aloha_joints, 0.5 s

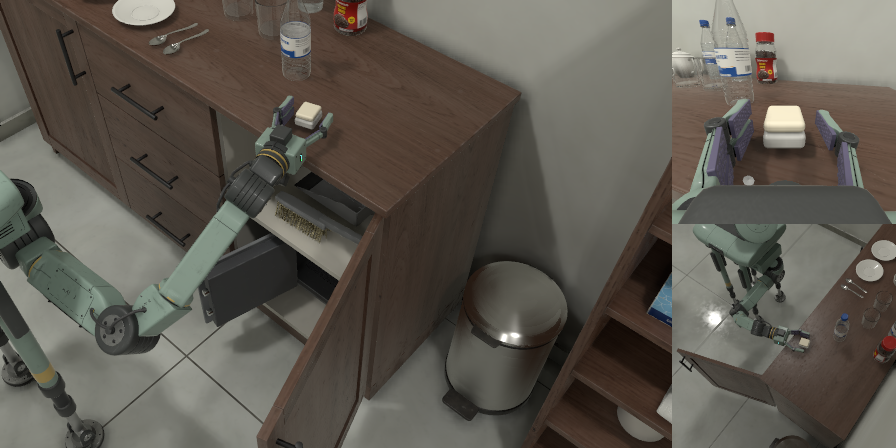R joints 93 86 -49 87 -59 48 152, 732 -373 834, 96 29 0, 29 -96 0, 76. Torso joints 184. Camera -72 -1126 1749, 51 42 -75, 66 -75 2
[1.622, 1.505, -0.847, 1.516, -1.035, 0.839, 2.654, 0.63, 0.184]

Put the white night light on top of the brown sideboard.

[1.663, 1.496, -0.826, 1.533, -1.012, 0.871, 2.648, 0.63, 0.184]
